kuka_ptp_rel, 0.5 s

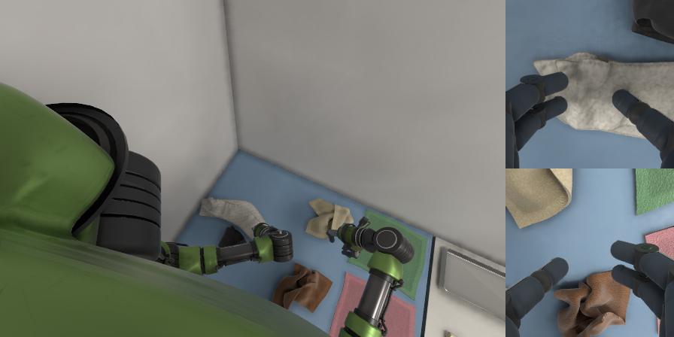R joints 2 -15 115 40 -93 102, 381 -162 938, 1 0 -100, -17 -98 0, 36, tips 0 -27 145, 12 26 147, -12 26 147. L joints -50 -17 100 -36 -101 -64, 279 88 836, 1 0 -100, 39 92 0, 38, tips 0 28 145, 12 -26 147, -12 -27 146. Torso joints 767. Base. Head 29 60. Camera 90 32 1757, 44 24 -86, 48 -88 0

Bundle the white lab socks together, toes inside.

R: GRIP(35.9)
L: PTP_REL {A1 0.07, A2 0.35, A3 -2.16, A4 0.15, A5 1.52, A6 1.02}
L: GRIP(37.9)
